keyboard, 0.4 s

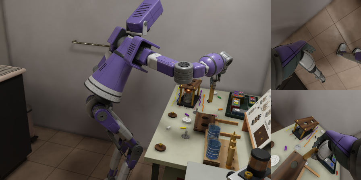R 504 513 1431, 0 100 0, 16 0 99, 17, tips 15 28 124, 24 61 125, 6 58 125, -10 42 56. L -199 1027 1923, -25 59 -76, -7 -80 -60, 96, tips 15 12 123, 21 -106 124, 4 -106 125, -13 -107 122. Base. Camera 1512, 2 37 93, 100 -5 0

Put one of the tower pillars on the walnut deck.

R> a15 r16 w92 q11 x15
